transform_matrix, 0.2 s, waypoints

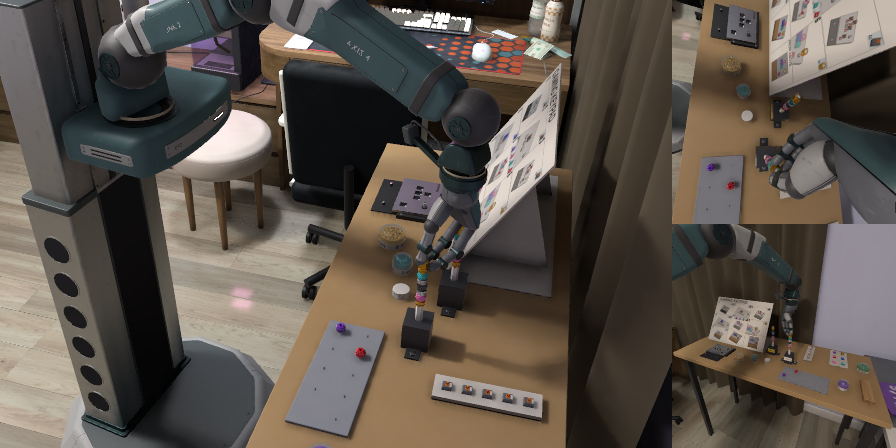R 656 -117 169, -35 -50 -80, 45 66 -60, 6, tips 14 35 124, 24 57 125, 6 57 124. Camera 866 -935 828, -33 74 -58, 91 41 1
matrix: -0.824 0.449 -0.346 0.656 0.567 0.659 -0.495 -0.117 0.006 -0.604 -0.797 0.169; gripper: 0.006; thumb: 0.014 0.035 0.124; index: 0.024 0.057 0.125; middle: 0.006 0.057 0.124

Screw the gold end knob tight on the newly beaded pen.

matrix: -0.496 0.693 -0.523 0.657 0.868 0.397 -0.298 -0.119 0.001 -0.602 -0.799 0.168; gripper: 0.000; thumb: 0.017 0.052 0.118; index: 0.022 0.048 0.122; middle: 0.006 0.050 0.121
